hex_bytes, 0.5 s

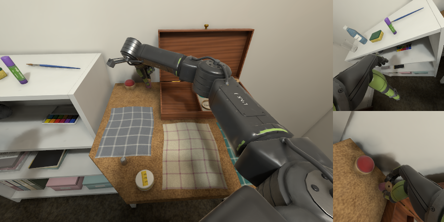R -93 385 626, 27 96 3, -11 0 99, 24, tips 15 26 124, 24 65 125, 6 65 125, -10 40 59, -21 40 53. L -462 240 194, 0 100 0, 52 0 -85, 96, tips 15 12 123, 21 -106 124, 4 -106 125, -13 -107 122, -28 -104 102. Base. Head -31 43. Camera 425, 0 68 73, 100 0 0

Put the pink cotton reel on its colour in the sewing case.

72474B4E4800800800E7D8008008008008008008008008007F58147E87FA8147EB800800800800800800000800800800800800800800800800800800800800800800800800800800800
